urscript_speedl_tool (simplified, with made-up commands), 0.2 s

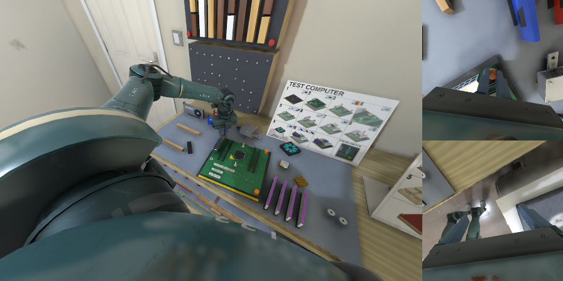R 504 328 -125, 0 100 0, 69 0 -72, 110. L 62 486 533, 0 100 0, 94 0 35, 14. Base. Head 46 44. Camera 544, 0 70 71, 100 0 0

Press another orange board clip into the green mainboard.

right: speedl(in_tool([0.000, 0.000, 0.000, 0.00, 0.00, 0.00]), a=5)
right: rq_move(0)
left: speedl(in_tool([-0.004, -0.002, 0.048, 0.00, 0.00, 0.00]), a=5)
left: rq_move(255)
set_base([0.000, 0.000, 0.00])
set_head([0.00, 0.00])
